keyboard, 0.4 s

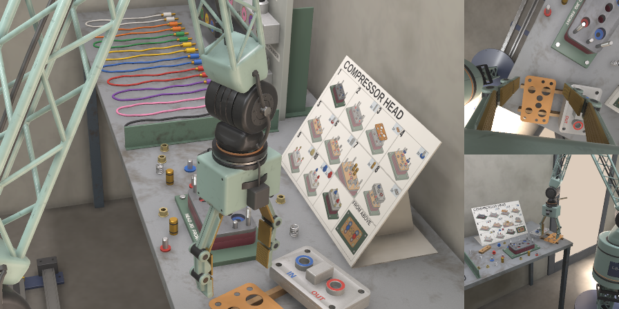R 28 852 1055, 0 100 1, 78 -1 62, 122. Base. Camera 930, 1 50 86, 100 -3 0

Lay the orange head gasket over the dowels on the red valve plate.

> f12 s3 e1
